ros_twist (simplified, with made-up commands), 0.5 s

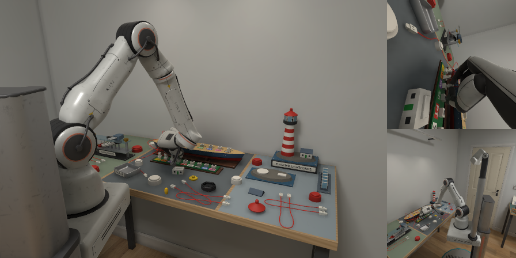R 628 -171 37, 68 -8 -73, 40 88 27, 0, tips 23 54 154, 26 80 156, 9 64 90, -14 61 80, -31 59 73. Base. Camera -574 -410 534, 95 11 -29, 11 -99 -2

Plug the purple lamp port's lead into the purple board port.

twist: {linear: {x: -0.001, y: 0.001, z: 0.014}, angular: {x: -0.15, y: -0.08, z: 0.06}}
gripper: {position: 0.000}
thumb: {thumb_x: 0.000, thumb_y: 0.000, thumb_z: 0.000}
index: {index_x: 0.000, index_y: 0.000, index_z: 0.000}
middle: {middle_x: 0.000, middle_y: 0.000, middle_z: 0.000}
ring: {ring_x: 0.000, ring_y: 0.000, ring_z: 0.000}
little: {little_x: 0.000, little_y: 0.000, little_z: 0.000}
cmd_vel: {linear: {x: 0.000, y: 0.000}, angular: {z: 0.000}}
